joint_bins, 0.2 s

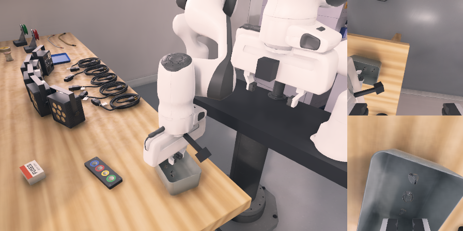R joints 51 48 -17 76 15 58 119, 638 103 81, 0 0 -100, 100 4 0, 15. L joints 4 -14 6 128 2 66 9, 527 277 311, 0 0 -100, 0 100 0, 80. Camera 993 487 553, -56 -63 -54, -74 67 0

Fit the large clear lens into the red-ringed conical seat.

127 131 129 126 128 127 125 49 128 128 128 128 128 128 128 255
